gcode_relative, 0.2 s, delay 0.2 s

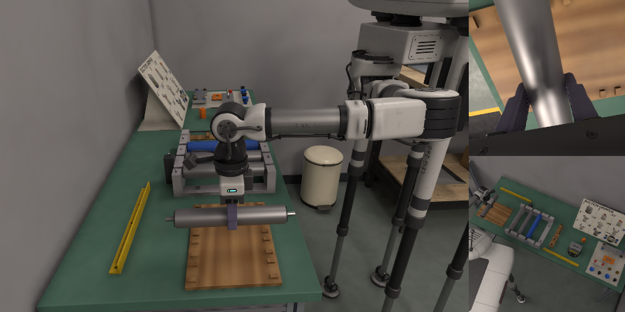R 713 229 100, 0 1 -100, -21 -98 -1, 42. Base. Camera 846 779 553, -22 -86 -47, -97 25 -1

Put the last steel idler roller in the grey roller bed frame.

G91 G1 X-6.8 Y-40.6 Z6.4 A0.0 B0.0 C0.0 S31.6
